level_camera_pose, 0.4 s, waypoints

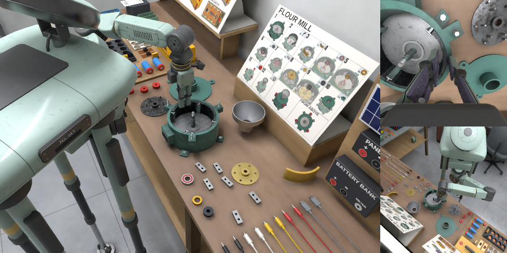R -30 740 860, 0 100 0, -47 0 88, 18. Base. Camera 1651, 0 71 70, 100 0 0
R492685465500600500453500588018 B500500500

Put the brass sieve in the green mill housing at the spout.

R493681465500600500453500588018
